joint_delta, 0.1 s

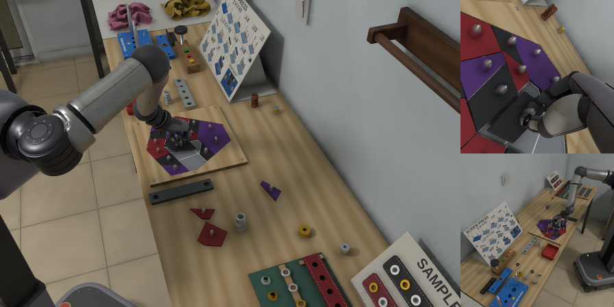R joints 107 11 28 97 59 51 -43, 528 -110 29, 1 0 -100, 84 -54 1, 2, tips 13 28 105, 13 49 106, 6 37 58, -8 35 51. Torso joints 826. Base. Camera -319 -830 1002, 62 39 -68, 52 -85 -1

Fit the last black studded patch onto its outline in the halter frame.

R486494496492484501511498t500504499i501496499m500500499r500500499 B500500500
